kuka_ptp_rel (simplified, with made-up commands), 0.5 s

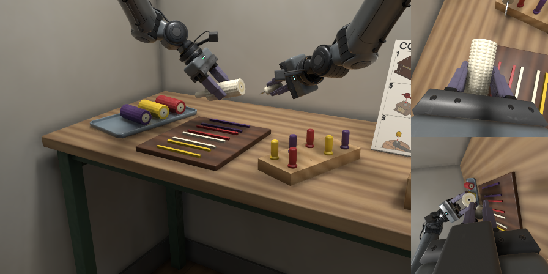R joints -16 16 -36 78 -26 5 70, 245 36 160, 36 81 -46, -7 -47 -88, 16. L joints -23 4 20 80 -63 -28 124, 257 202 132, 30 -59 -75, -95 -14 -27, 46. Torso joints 765. Base. Camera -809 -456 459, 77 53 -35, 55 -83 -3

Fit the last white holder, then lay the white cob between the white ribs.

R: PTP_REL {A1 7.66, A2 -6.33, A3 -1.59, A4 -14.63, A5 -5.06, A6 13.26, A7 0.86}
R: GRIP(0.2)
L: GRIP(36.5)
